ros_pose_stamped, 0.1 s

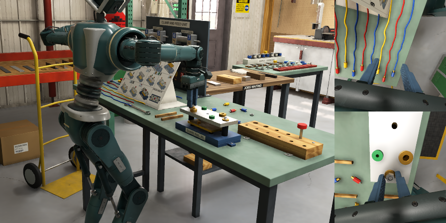R 229 -427 108, 0 -1 -100, -96 -29 0, 24. L 228 392 181, 0 0 -100, -100 0 0, 50. Base. Camera -752 -1573 506, 57 77 -28, 81 -59 3
right_pose: {position: {x: 0.2292, y: -0.4266, z: 0.1077}, orientation: {x: 0.804, y: -0.594, z: 0.003, w: 0.002}}
right_gripper: {position: 0.0240}
left_pose: {position: {x: 0.2275, y: 0.3921, z: 0.1810}, orientation: {x: 0.706, y: -0.709, z: -0.002, w: 0.001}}
left_gripper: {position: 0.0497}
base: {forward: 0.0000, left: 0.0000, turn_left: 0.000}

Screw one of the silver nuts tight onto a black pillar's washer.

right_pose: {position: {x: 0.2292, y: -0.4265, z: 0.1077}, orientation: {x: 0.924, y: -0.382, z: 0.002, w: 0.005}}
left_pose: {position: {x: 0.2274, y: 0.3920, z: 0.1806}, orientation: {x: 0.706, y: -0.709, z: -0.002, w: 0.001}}
base: {forward: 0.0000, left: -0.0001, turn_left: 0.000}
